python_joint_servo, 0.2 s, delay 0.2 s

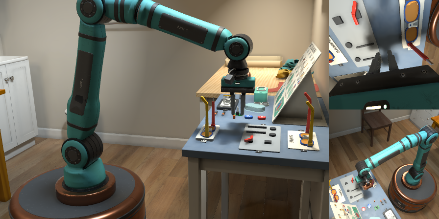R joints -21 7 102 2 70 -94, 671 242 74, -1 3 -100, -91 -41 0, 20. Camera 1307 -836 432, -65 71 -27, 74 67 -3
arm.servo_j([-0.366, 0.130, 1.787, 0.034, 1.219, -1.634])
arm.gripper.move(0.020)

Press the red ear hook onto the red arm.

arm.servo_j([-0.191, 0.214, 1.726, 0.389, 1.308, -1.920])
